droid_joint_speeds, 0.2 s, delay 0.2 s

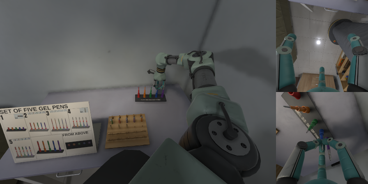R joints 93 70 -119 59 129 -81 116, 443 -641 113, 0 0 -100, -29 -96 -1, 2, tips 0 -8 145, 8 4 146, -8 5 146. L joints 110 58 -82 126 -114 131 -67, 359 269 369, 0 0 -100, 0 -100 0, 142, tips 0 82 147, 71 -41 147, -71 -41 147. Torso joints 377. Base. Head -45 42. Camera 84 -59 668, 52 -52 -67, -71 -71 0

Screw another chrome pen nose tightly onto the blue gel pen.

[0.07, 0.01, -0.08, 0.03, 0.01, 0.01, 0.92, 0.89, 0.000, 0.000, 0.000, 0.000, 0.000, 0.000, 0.000, 0.000, 0.000, 0.00, 0.00, 0.00, 0.00, 0.00, 0.00, 0.00, 0.00, 0.000, 0.000, 0.000, 0.000, 0.000, 0.000, 0.000, 0.000, 0.000, 0.000, 0.000, 0.000, 0.00, 0.00, 0.00]
